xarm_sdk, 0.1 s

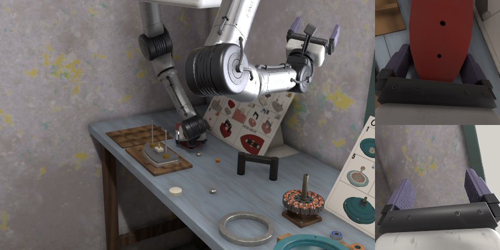R 230 -275 514, 76 17 62, 30 -95 -12, 94. L 283 267 23, 51 63 -58, 78 -63 1, 91. Base. Camera -880 -968 696, 64 69 -34, 74 -68 1
right.set_servo_cartesian([229.8, -274.9, 514.4, -10.5, -50.7, -154.3])
right.set_gripper_position(850)
left.set_servo_cartesian([283.0, 266.7, 23.0, 179.3, -54.5, 51.8])
left.set_gripper_position(827)
base.move(0.0, 0.0, 0.0)

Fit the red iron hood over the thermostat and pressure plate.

right.set_servo_cartesian([229.8, -274.9, 514.5, -10.5, -50.7, -154.3])
left.set_servo_cartesian([283.3, 267.2, 22.9, 179.3, -54.6, 51.7])
left.set_gripper_position(732)
